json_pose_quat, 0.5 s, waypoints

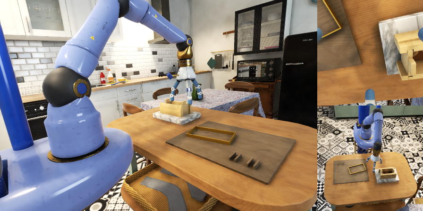R 558 7 133, -2 -4 -100, 68 73 -4, 140, tips 0 -78 147, 68 39 147, -67 39 147. Base. Camera -56 -489 299, 64 73 -23, 74 -67 -8
{"arm": {"position": [0.558, 0.007, 0.133], "rotation": [0.004, -0.367, -0.930, 0.021], "gripper": 0.140, "thumb": [0.000, -0.078, 0.147], "index": [0.068, 0.039, 0.147], "middle": [-0.067, 0.039, 0.147]}, "base": [0.000, 0.000, 0.000]}

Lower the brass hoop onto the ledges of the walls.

{"arm": {"position": [0.515, -0.141, 0.098], "rotation": [0.005, -0.618, -0.786, 0.001], "index": [0.068, 0.039, 0.146], "middle": [-0.068, 0.039, 0.146]}}
